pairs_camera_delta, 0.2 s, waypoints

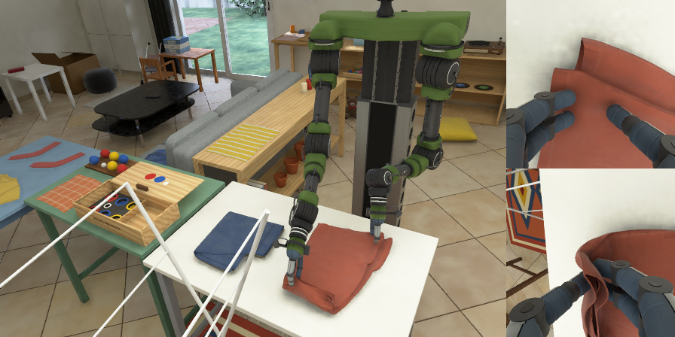R 132 381 1284, -10 99 10, 38 -6 92, 0, tips 0 -5 145, 12 10 148, -12 11 148. L 476 264 1480, 9 85 52, -21 53 -82, 30, tips 0 24 145, 12 -23 147, -12 -22 147. Base. Camera 1852, -9 -85 -52

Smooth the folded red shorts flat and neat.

R: position x=+0 y=+0 z=+0 rotation rx=+0.2 ry=-0.3 rz=-0.4 grip=+1 thumb thumb_x=+0 thumb_y=+31 thumb_z=-20 index index_x=+0 index_y=-27 index_z=-15 middle middle_x=+0 middle_y=-26 middle_z=-14 | L: position x=-2 y=+6 z=+3 rotation rx=-0.1 ry=-0.1 rz=+0.1 grip=+1 thumb thumb_x=+0 thumb_y=+0 thumb_z=+0 index index_x=+0 index_y=+0 index_z=+0 middle middle_x=+0 middle_y=+0 middle_z=+0 | base forward=+1 left=+0 turn_left=+0.0
